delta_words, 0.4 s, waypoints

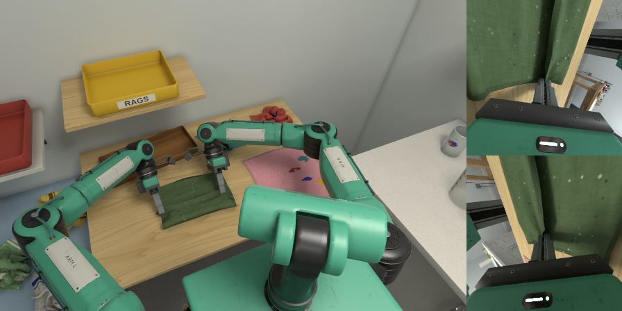R -36 897 643, 21 75 -63, -29 66 69, 3. L -240 896 559, 30 74 -60, 29 -67 -68, 3. Base. Camera 921, 0 74 67, 100 -1 0

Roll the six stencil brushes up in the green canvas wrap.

R up 1 tipaway 0 open 9 L up 1 tipaway 0 open 14 B500500500
